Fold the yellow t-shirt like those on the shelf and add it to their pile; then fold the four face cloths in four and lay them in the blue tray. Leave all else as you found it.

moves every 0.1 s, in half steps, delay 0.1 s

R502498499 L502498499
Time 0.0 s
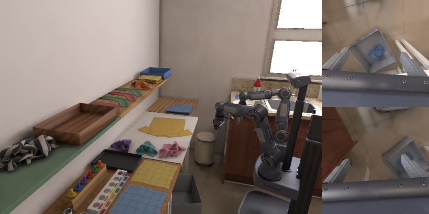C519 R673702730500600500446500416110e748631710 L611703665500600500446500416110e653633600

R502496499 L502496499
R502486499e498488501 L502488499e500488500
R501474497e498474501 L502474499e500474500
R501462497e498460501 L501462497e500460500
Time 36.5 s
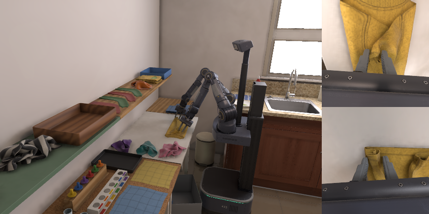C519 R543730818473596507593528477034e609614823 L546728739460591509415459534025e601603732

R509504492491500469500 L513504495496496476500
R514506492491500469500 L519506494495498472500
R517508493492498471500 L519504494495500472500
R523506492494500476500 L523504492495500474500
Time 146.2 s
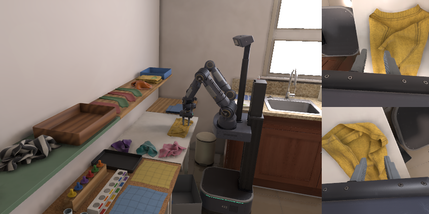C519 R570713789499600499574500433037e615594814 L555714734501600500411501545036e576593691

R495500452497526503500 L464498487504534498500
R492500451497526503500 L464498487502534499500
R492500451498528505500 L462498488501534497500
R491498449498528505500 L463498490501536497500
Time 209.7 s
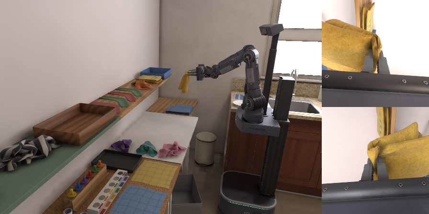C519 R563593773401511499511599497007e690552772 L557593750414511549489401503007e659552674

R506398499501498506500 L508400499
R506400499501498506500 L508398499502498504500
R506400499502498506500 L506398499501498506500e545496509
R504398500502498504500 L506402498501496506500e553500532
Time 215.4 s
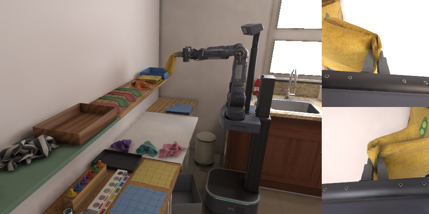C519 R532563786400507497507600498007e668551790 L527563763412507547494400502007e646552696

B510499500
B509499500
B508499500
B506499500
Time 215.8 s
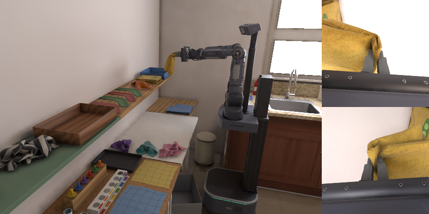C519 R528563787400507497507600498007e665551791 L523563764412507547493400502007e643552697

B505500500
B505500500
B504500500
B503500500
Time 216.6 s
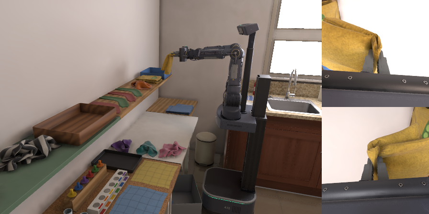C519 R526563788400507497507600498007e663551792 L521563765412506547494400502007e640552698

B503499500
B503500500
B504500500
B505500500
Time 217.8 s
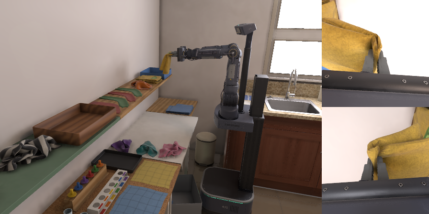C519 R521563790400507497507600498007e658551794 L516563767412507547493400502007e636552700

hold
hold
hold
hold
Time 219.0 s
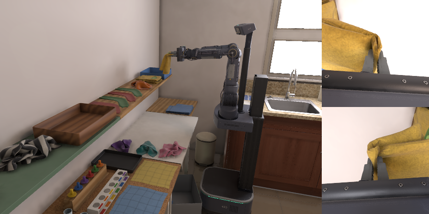C519 R521563790400507497507600498007e658551794 L516563767412506547494400502007e635552700

hold
hold
hold
hold
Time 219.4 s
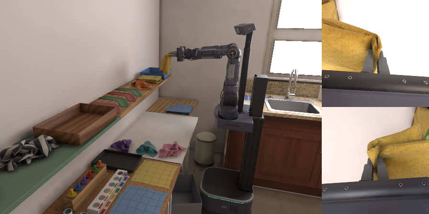C519 R521563790400507497507600498007e658551794 L516563767412506547494400502007e635552700

hold
R477500503 L475500507
R450500510501500502500 L448502516501500502500
R428506520501500502500 L427504518
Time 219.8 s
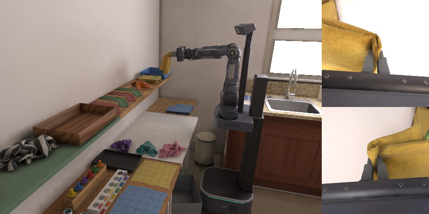C519 R518563791400506497506600498007e653552795 L513563768412506547494400502007e630552702

R425504519502500504500 L425502519
R424502520 L424502521502502504500
R424502520500500504500 L424502520
R424504520 L422500516502500504500
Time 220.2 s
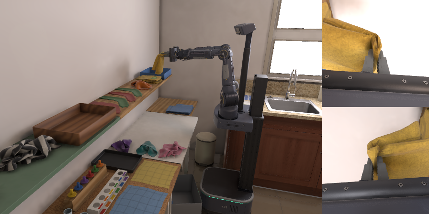C519 R500564796400505497505600499007e637556799 L495564773412505547495400501007e614555705

R422504520502500504500 L422502522
R427506522502500504500 L427506522500500504500
R432510520501500506500 L432510520502500506500
R435512517501500508500 L435512515503500507500
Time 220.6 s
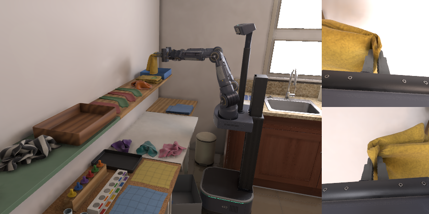C519 R486566800400503497503600499007e622564804 L481566778412503547497400501007e600562713

R438514513503500507500 L438512513503500507500
R437514516502500506500 L438512513501500508500
R437514516501500506500 L436512519501500508500
R437514516501500508500 L435512517503500507500
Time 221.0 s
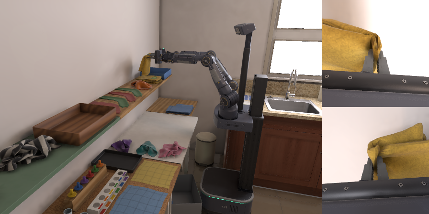C519 R472569803400499497499600501007e608575807 L467569781412499547501400500007e586571716

R437514516501498508500 L435514517503500507500
R453520513502500504500 L453520513502500504500
R480530509499500498500 L482530510499500498500
R503532497498500496500 L503532501498500496500
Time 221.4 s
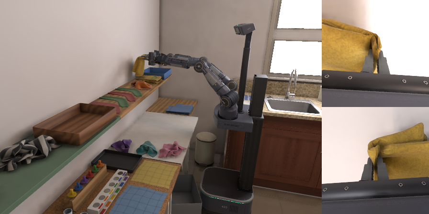C519 R460574807400497497497600501007e597588809 L455574785412496547504400499007e578582722

R509534496498500494500 L508534494498500494500
R510536493498500490500 L510538493498500490500e509500511
R517534493497500484500 L517536495497500484500e525496528
R527528491497500482500 L528530495496500480500
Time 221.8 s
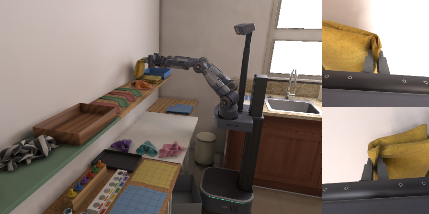C519 R461581807400502497502600499007e599585809 L456581784412502547498400500007e580581723

R531526491496500480500 L532526488496500480500
R530530489496500480500 L529528487496500480500
R527530491496500480500 L528530488494500481500
R527528491496500480500 L527530491493500479500
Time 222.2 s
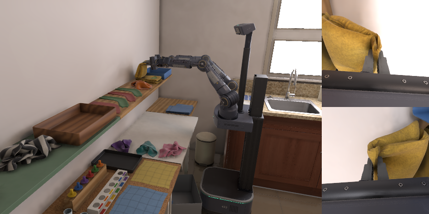C519 R467588805402517496518598496007e604579808 L462588783414517547482402504007e587578727

R528528490495500478500 L528530490495500478500
R530528489495500478500 L530532489495498478500
R534534488494500476500 L537534489495500478500
R539536490494500476500 L538536488494500476500
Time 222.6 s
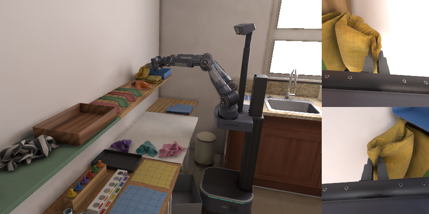C519 R473594803405532495532594492007e607576808 L468594781417532546468406508007e592576730

R541536489494500476500 L538536488495500474500
R538536488494500476500 L538536488493500475500
R538538488493500475500 L538538488494500476500
R534534488495500478500 L535534490495500478500e511502511
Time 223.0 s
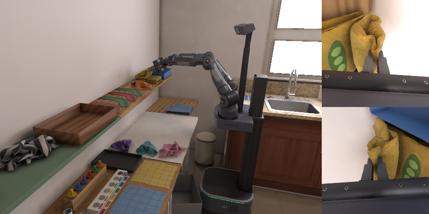C519 R480601802411545494546588489007e611573808 L474601779423546544454412511007e596574730

R530528489497500482500 L529530492497500482500
R525528492498500486500 L525526493496500486500
R523526492498500486500 L525524492496500486500
R523524492496500486500 L525524492496500486500
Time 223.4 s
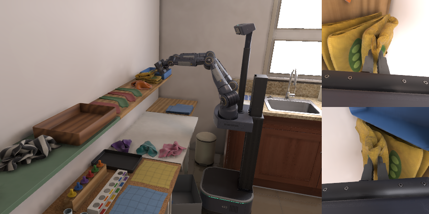C519 R486608800418557493557581487007e613571808 L481608778430557543443419513007e598573731

R525524492496500486500 L522526491496500486500
R519518494498500490500 L519520494498500490500
hold
hold
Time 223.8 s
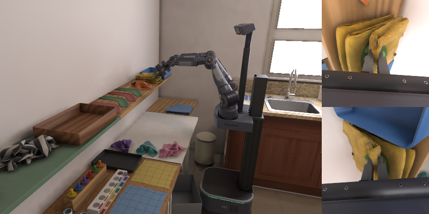C519 R489612799422562492562577485007e613571808 L484612777434562542438423514007e599573731

L501500497
hold
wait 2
R501500497 L502500499
hold
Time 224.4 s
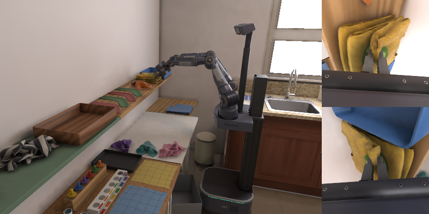C519 R489612799422562492562577485007e613571808 L484612777434562542438423515007e599573731

hold
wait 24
L503500497
R509502496502500504500 L507502497501500502500
R516506496501500508505 L513506495502500506510
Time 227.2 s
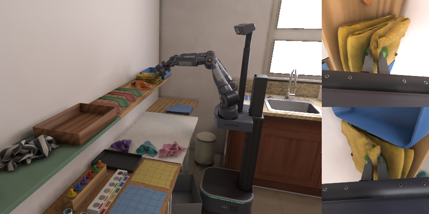C519 R489612799422562492562577485007e614571808 L484612776433562542438423515007e599573731

R514502496 L516502496502500506500
R507496497501500502509 L509496496502500504509
R503494497 L504492498
R505494496501500502508 L503494497501500502507
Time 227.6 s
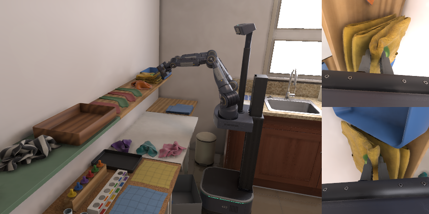C519 R491613798420559492560579486017e616569808 L486613776431559543440421514017e602571730

R506492498 L505494496
R507492497501500502500 L507494497499500503500
R516494496501500502500 L516496496499500503500
R527498493502500504500 L527498493502500504500
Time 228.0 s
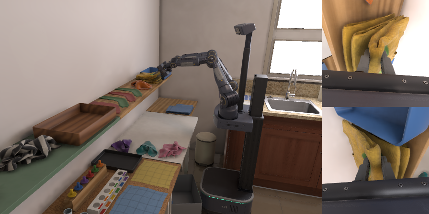C519 R492612798419558493559580486024e618568808 L487612776431558542442420514024e603570730

R535498491 L535498490
R537500491500500504500 L537498489502500504500
R535500490 L535498490e528486495
R537498489501500502500 L537496491499500503500
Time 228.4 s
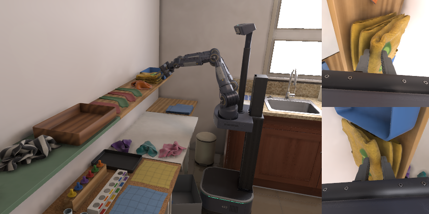C519 R498612797417556493556581486024e624564808 L493612774429556543443419513024e609565727

R550480485 L548480486
R564466481501500502500 L564464481501500502500
R573454478 L574454479
R569456479 L570458481
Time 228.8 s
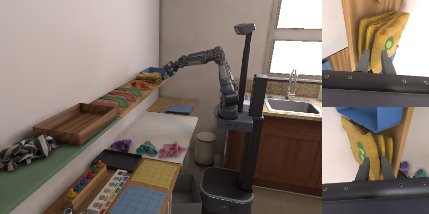C519 R510606793417555493555582487024e636559807 L505606771429555543445418513024e621560722

R545472487 L542474486e541492493
L517490493
hold
hold
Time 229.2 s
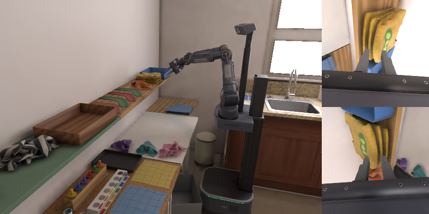C519 R516603792417555493556582487024e641557807 L511603770429555543444418513024e627559721

hold
R505496496
L504496498
hold
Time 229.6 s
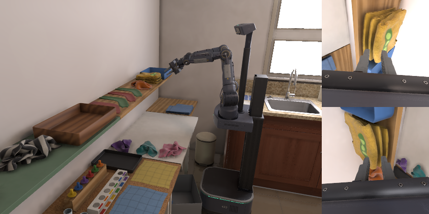C519 R516603792417555493556582487024e641557807 L511603769429555543444418513024e627559721

L504496498
hold
hold
hold
R530530494499504487500 L524532479495500487500
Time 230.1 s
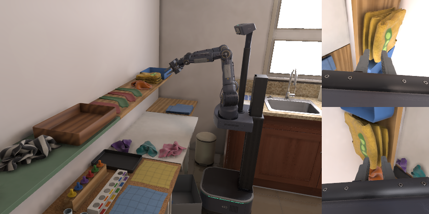C519 R516603792417555493556582487024e641557807 L511603769429555543444418513024e627559721

R556564489497508473504 L545564459490500476504
R572580485498510466500 L559578449487498471500
R574580484498510466506 L559580449487498469506e513500499
R574580486498512466500 L559582449485500470500e508502503
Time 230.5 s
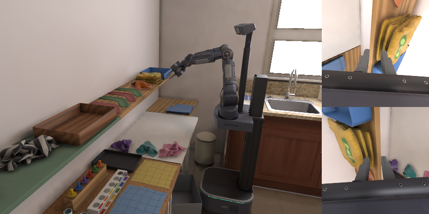C519 R528618789430571497570569482030e644556805 L521617761440571538430431519030e630558719

R569582488498510466500 L553582451485500470500
R546588491499508468500 L535588459486498471500
R516594497498504470500e446510486 L509594470485496474500
R503600501500504470500 L493602475484496472500
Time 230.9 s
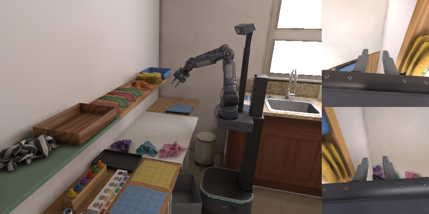C519 R538633788445583500581554477030e639556803 L528633753454583530419446524030e626559722

R498598501500502470500 L492598477485498474500e437534546
R502596499500502470500 L497594477485498474500e436538545
R504594500499502472500 L500594478485498476500e436544543
R504594500499502472500 L497594477485498476500e432548540
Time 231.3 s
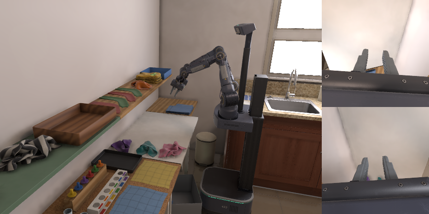C519 R537653788464593500590535475030e624562801 L526653749470593519410465527030e613567731

R503596501500502470500 L496596476485498476500e431554538
R502596499500502470500 L494596476485498474500e428560535
R503594501501504471500 L495596478485498474500e429564532
R503594501501502471500 L497594477485498474500e429570528
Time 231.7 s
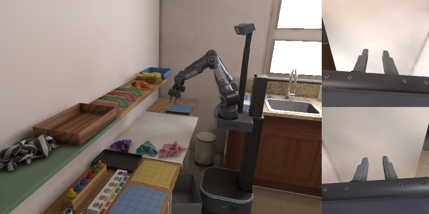C519 R537673789484599500595515474030e608572800 L525673744487599508405485528030e599579738

R503588501499502472500 L498586479486498478500e438570522
R504558498499502483500 L500558485492498486500
L501520493
R504496498500500500500 L503496497500500500500
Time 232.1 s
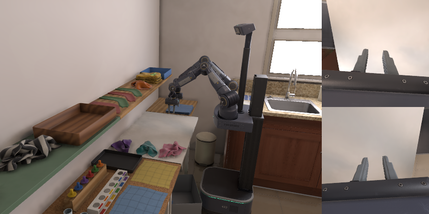C519 R537688789500600500596500472030e599581799 L524688741500600500404500528030e591588741

L502496499
hold
hold
hold
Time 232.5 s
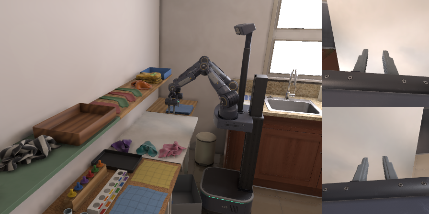C519 R537688789500600500596500472030e599581799 L524688741500600500404500528030e591588741

L502498499
L500498500
hold
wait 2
B498503500
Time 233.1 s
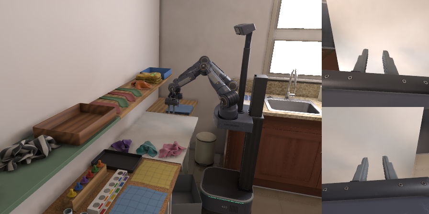C519 R537688789500600500596500472030e599581799 L524688741500600500404500528030e591588741

B493512500
R503498497 B486525501
L501498493 B479538501
B474547502
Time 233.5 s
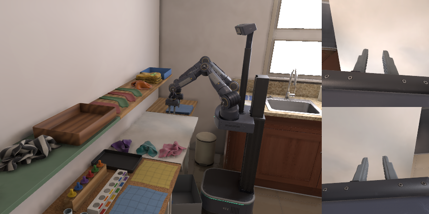C519 R540688779500600499596500472030e601581789 L526688732500600500404500528030e593588731

B470553502
B470554502
B470553501
B475545501
